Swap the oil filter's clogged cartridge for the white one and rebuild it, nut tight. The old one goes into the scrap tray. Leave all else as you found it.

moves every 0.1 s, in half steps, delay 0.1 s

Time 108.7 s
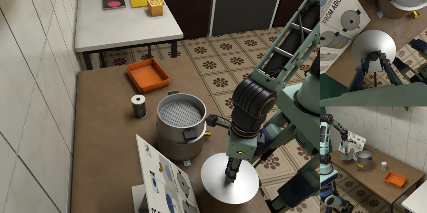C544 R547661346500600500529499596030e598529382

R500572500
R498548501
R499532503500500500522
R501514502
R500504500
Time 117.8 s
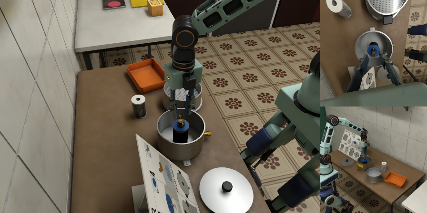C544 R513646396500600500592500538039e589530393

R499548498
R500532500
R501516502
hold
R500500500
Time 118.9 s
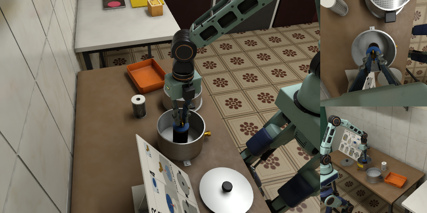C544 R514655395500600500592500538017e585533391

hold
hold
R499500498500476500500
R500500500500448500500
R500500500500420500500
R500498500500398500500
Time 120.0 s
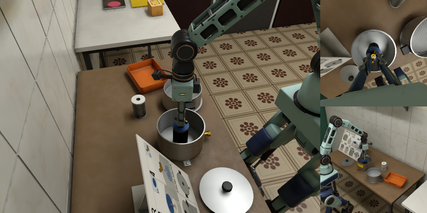C544 R513655395500600500497500600016e584532399

R501498502501388502500
R501498502500386500500
R501498502500388500500
R501498502500386500500
R501498502502386499500
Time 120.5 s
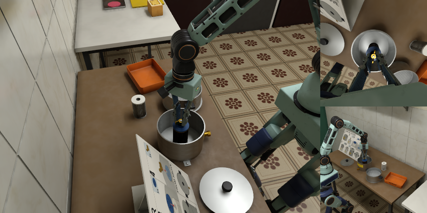C544 R514655395500600500410500543016e584532405

R501498502501388502500
R501498502501384502500
R501498502500386500500
R499498503502386499500
R499498503500386500500
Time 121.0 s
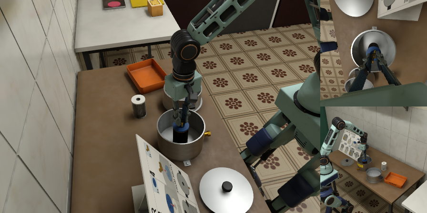C544 R514655395500600500419500441016e583533412

R499498503500390500500
R498498501501412502500
R500498500501436502526
R498498501500466500500
hold
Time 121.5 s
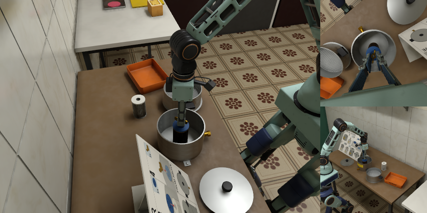C544 R514655395500600500497500400016e582535419

R502502499
hold
hold
R500500500500504500520
R500500500500524500500
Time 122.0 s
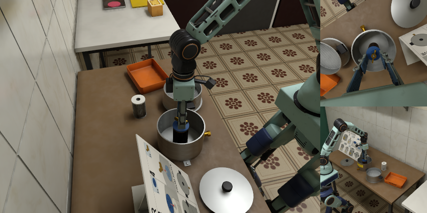C544 R514655395500600500501500400042e582535419

R500500500500550500500
R500500500500582500500
R500500500500606500500
R499500498500616500500
R499500498500620500500
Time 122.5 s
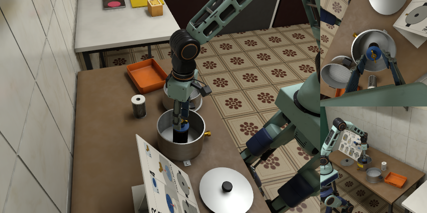C544 R514655395500600500446500416061e583534415

R500500500500618500500
R500498500500616500500
R500498500500618500500
R500500500500616500500
R500500500500618500500
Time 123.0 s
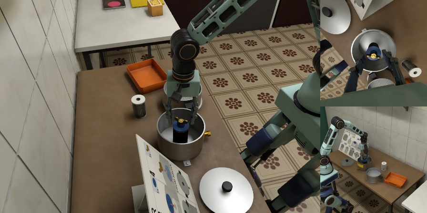C544 R514655395500600500401500513062e584533407

R500500500500618500500
R500500500500616500500
R500500500500616500500
R500500500500618500500
R502500499500616500500
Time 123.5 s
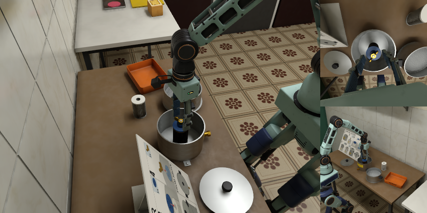C544 R514655395500600500469500595062e584532400

R502500499500616500500
R500502500500618500500
R500502500498620501500
R500500500498618501500
R500498500500618500500
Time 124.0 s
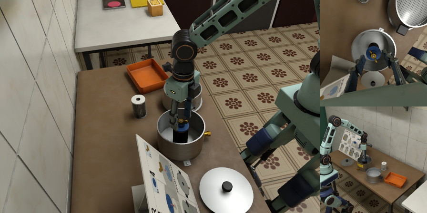C544 R514655395500600500572500569062e585533394

R500500500499618498500
R500500500500616500500
R500500500500620500500
R499502498500618500500
R500502500500616500468
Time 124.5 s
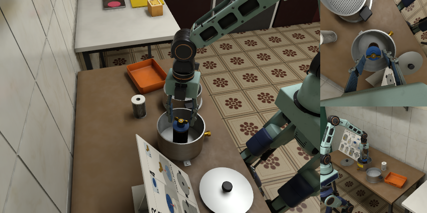C544 R514655395500600500594500465062e585534386

R500500500500618500500
R502500499500614500500
R500500500500592500500
R500500500500566500473
R500500500500536500500
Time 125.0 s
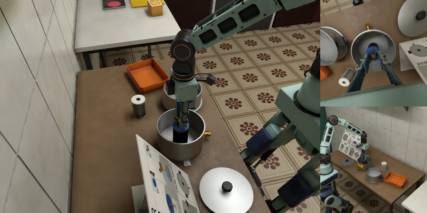C544 R514655395500600500517500401030e585536378

hold
hold
hold
hold
R500500500500474500500
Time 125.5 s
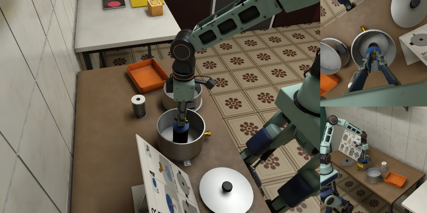C544 R514655395500600500501500400016e585537376

R500500500500446500500
R500500500500418500500
R500500500500394500500
R500500500500384500500
R500500500500382500500
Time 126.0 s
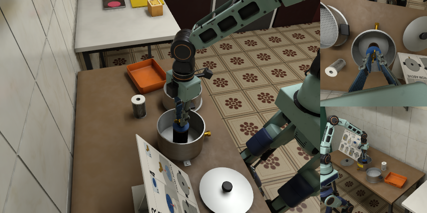C544 R514655395500600500566500425016e585535381

R500500500500382500500
R500500500500384500500
R502500499500384500500
R502500499500382500500
R502500499500380500500
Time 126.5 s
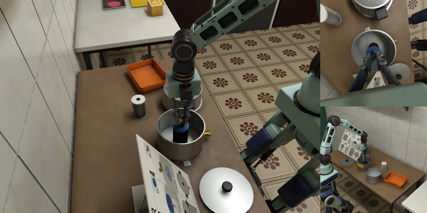C544 R514655395500600500597500526016e585533390

R502498499500380500500
R502498499500382500500
R502498499500382500500
R502498499502382499500
R500498500502382499500
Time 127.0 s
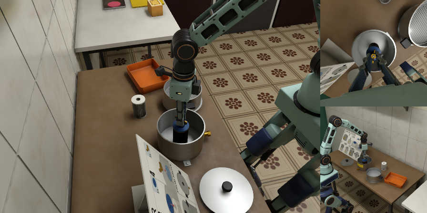C544 R514655395500600500518500598016e585532397

R500498500500382500500
R501498502500382500500
R501500502500382500500
R501500502500384500500
R501500502502382499500
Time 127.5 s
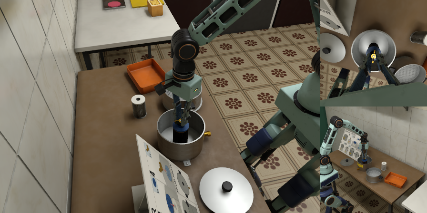C544 R514655395500600500419500559016e584532403

R501500502502380499500
R501500502500382500500
R501500502500384500500
R501500502500384500500
R501500502500382500500
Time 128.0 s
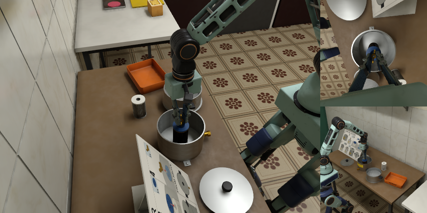C544 R514655395500600500412500453016e583533410

R501500502501380502500
R501500502501386502500
R501500502500406500500
R500500500500436500526
R500500500500466500500
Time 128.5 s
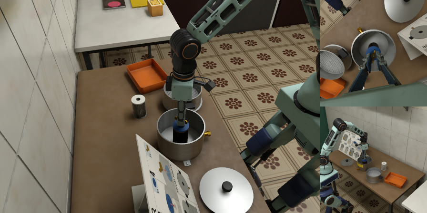C544 R514654395500600500491500400016e583534417

R500500500500488500500
hold
R500500500
hold
R500500500500504500520
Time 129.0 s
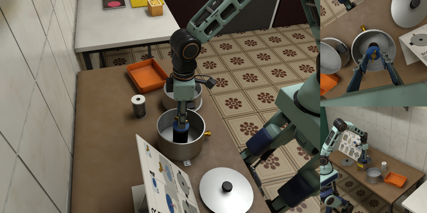C544 R514654395500600500501500400042e583534419

R500500500500526500500
R500500500500552500500
R500500500500582500500
R500500500500606500500
R499498498500616500500
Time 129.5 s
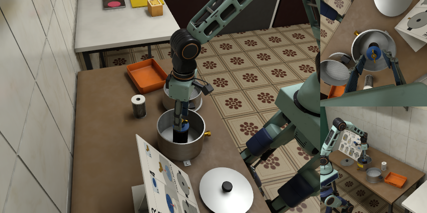C544 R514655395500600500455500411062e583534416

R499498498499618498500
R500500500500616500500
R500500500500618500500
R500500500500620500500
R500500500500620500500
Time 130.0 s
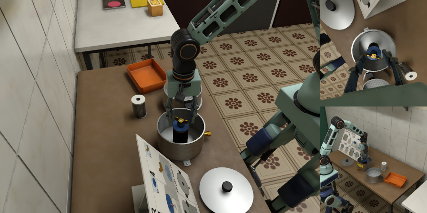C544 R514654395500600500400500502062e584533408

R500500500500618500500
R500500500500616500500
R500500500500618500500
R500500500500616500500
R500500500498614501500
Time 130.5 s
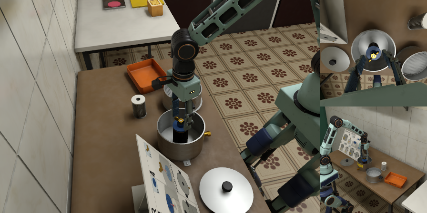C544 R514654395500600500459500591062e584532401

R500500500498616501500
R502500499500620500500
R502500499499616498500
R500500500499616498500
R498500501500618500500
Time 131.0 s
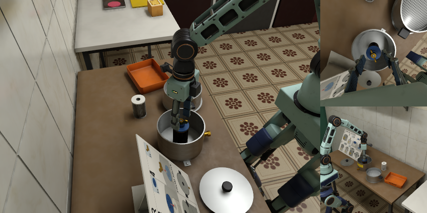C544 R514654395500600500564500577062e585532395

R499502498500618500500
R500500500500616500500
R500500500500616500500
R500500500500618500500
R500502500500618500500
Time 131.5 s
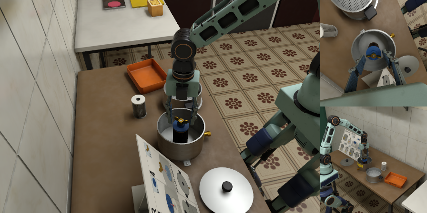C544 R514654395500600500597500475062e585533388

R500500500500616500468
R502500499500618500500
R502500499500612500500
R500500500500594500500
R500500500500568500468
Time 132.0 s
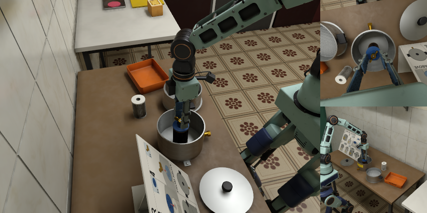C544 R514654395500600500517500401030e586536378

R500500500500536500500
R500500500
hold
hold
hold
R500500500500474500500
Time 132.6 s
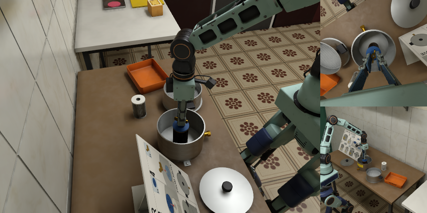C544 R514654395500600500501500400016e585537376

R500500500500446500500
R500500500500416500500
R500500500500394500500
R500500500500384500500
R500500500500384500500
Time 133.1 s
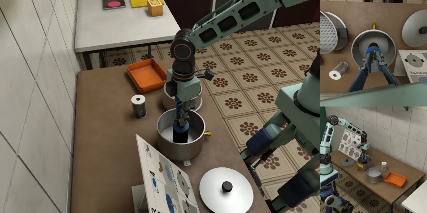C544 R514654395500600500557500418016e585535381

R500500500500380500500
R500500500500384500500
R502500499500382500500
R502500499500384500500
R502500499500382500500
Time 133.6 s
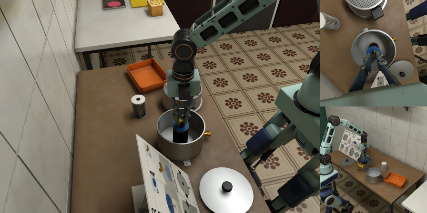C544 R514654395500600500599500515016e585533389

R502500499500382500500
R502500499500382500500
R502500499500380500500
R502500499502384499500
R502500499502384499500
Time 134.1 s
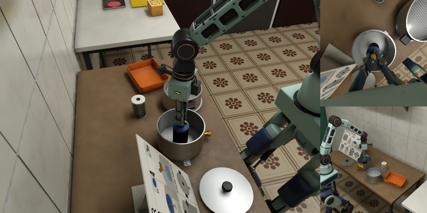C544 R514654395499600500528500596016e585532397

R500500500502382499500
R501500502500382500500
R501500502500382500500
R501500502502382499500
R501500502502382499500
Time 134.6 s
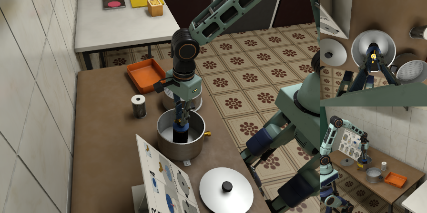C544 R514654395499600500426500567016e585532403

R501500502500384500500
R501500502500384500500
R501500502502382499500
R501500502502380499500
R501500502500380500500
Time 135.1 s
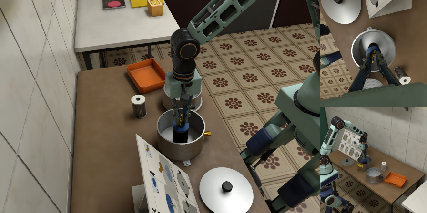C544 R514654395500600500407500464016e584533410

R501500502500382500500
R501500502500388500500e496508534
R501500502500406500500
R500500500500434500526
R500500500500464500500
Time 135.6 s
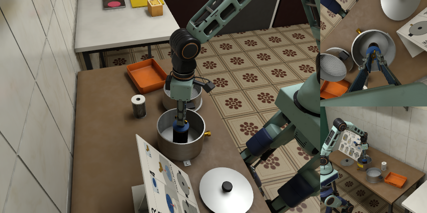C544 R514654395500600500491500400016e583534419

R500500500500488500500
hold
hold
hold
R498500501500506500520
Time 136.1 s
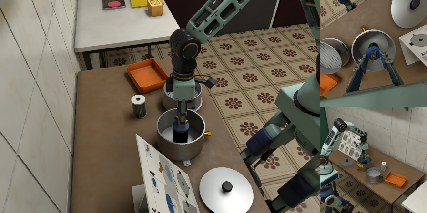C544 R514654395500600500502500400042e583535419

R498500501500526500500
R500500500500550500500
R502500499500582500500
R502500499500606500500
R499498498500616500500
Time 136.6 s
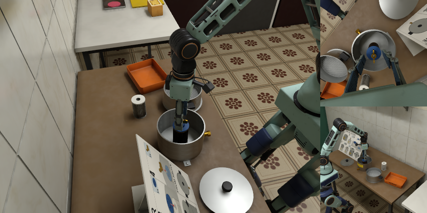C544 R514654395500600500465500406062e583534416

R500500500500618500500
R500500500498620501500
R500500500500616500500
R500498500500616500500
R499500498500616500500
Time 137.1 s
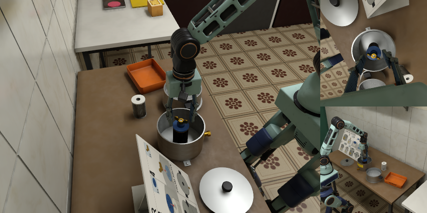C544 R514654395500600500400500492062e584533409

R500500500500616500500
R500500500500616500500
R500500500500618500500
R500500500500618500500
R500500500500618500500
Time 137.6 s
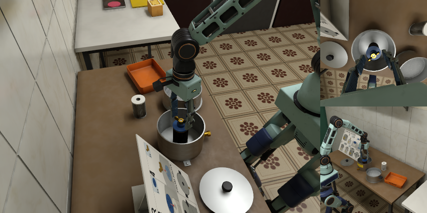C544 R514654395500600500449500586062e585532402

R500500500498618501500
R500500500498616501500
R500500500499616498500
R500502500499616498500
R500502500500618500500
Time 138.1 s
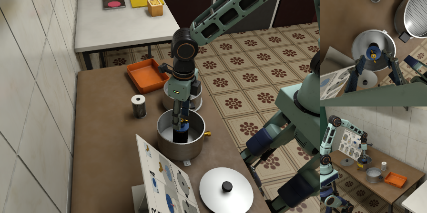C544 R514654395500600500555500584062e585532395

R502500499500618500500
R502500499500616500500
R500500500500616500500
R500500500500618500500
R500500500500616500500
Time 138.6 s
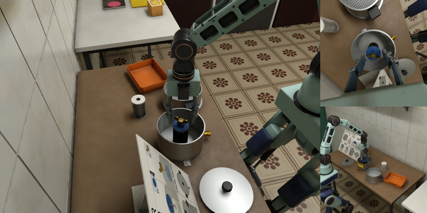C544 R514654395500600500599500486062e585533388

R500500500500616500468
R500500500500616500500
R500500500500612500500
R500500500500594500500
R500500500500566500469
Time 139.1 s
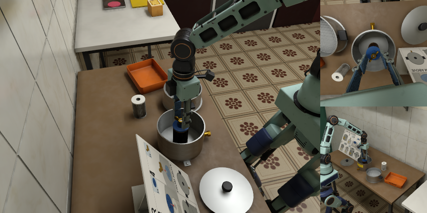C544 R514654395500600500532500405039e586535380

R500502500500534500500
hold
hold
hold
hold
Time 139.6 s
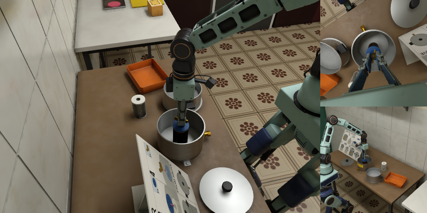C544 R514654395500600500501500400016e586536377

R500500500500474500500
R500500500500446500500
R500500500500418500500
R500500500500394500500
R500500500500384500500
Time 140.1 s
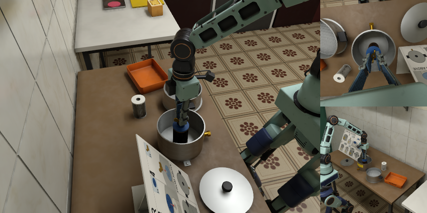C544 R514654395500600500548500412016e586535380

R500500500500384500500
R500500500500382500500
R500500500500382500500
R502500499500384500500
R502500499500380500500
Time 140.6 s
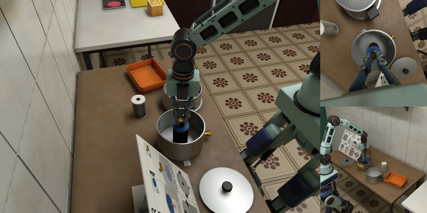C544 R514654395500600500600500504016e585533388

R502500499500382500500
R502500499500384500500
R502500499500382500500
R502500499500384500500
R502500499500382500500
